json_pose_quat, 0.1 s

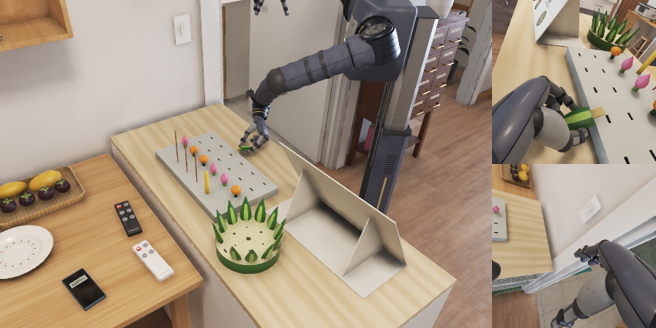R 402 -181 455, 0 0 -100, 100 0 0, 96, tips 15 -12 123, 21 106 124, 4 106 125, -13 107 122, -28 104 102. L 477 156 40, 60 51 -62, 67 -74 4, 18, tips 15 -23 125, 15 -69 126, 6 -44 66, -10 -42 59, -21 -40 54. Base. Camera 412 1485 959, 4 -80 -60, -100 -6 2
{"right": {"position": [0.402, -0.181, 0.455], "rotation": [0.000, -0.707, -0.707, 0.000], "gripper": 0.096, "thumb": [0.015, -0.012, 0.123], "index": [0.021, 0.106, 0.124], "middle": [0.004, 0.106, 0.125], "ring": [-0.013, 0.107, 0.122], "little": [-0.028, 0.104, 0.102]}, "left": {"position": [0.477, 0.156, 0.040], "rotation": [0.138, -0.836, -0.334, -0.412], "gripper": 0.018, "thumb": [0.015, -0.023, 0.125], "index": [0.015, -0.069, 0.126], "middle": [0.006, -0.044, 0.066], "ring": [-0.010, -0.042, 0.059], "little": [-0.021, -0.040, 0.054]}, "base": [0.000, 0.000, 0.000]}

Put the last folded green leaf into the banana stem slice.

{"left": {"position": [0.478, 0.156, 0.055], "rotation": [0.143, -0.832, -0.364, -0.393], "gripper": 0.003, "thumb": [0.015, -0.031, 0.123], "index": [0.016, -0.062, 0.124], "middle": [0.006, -0.044, 0.067], "ring": [-0.010, -0.041, 0.059]}}
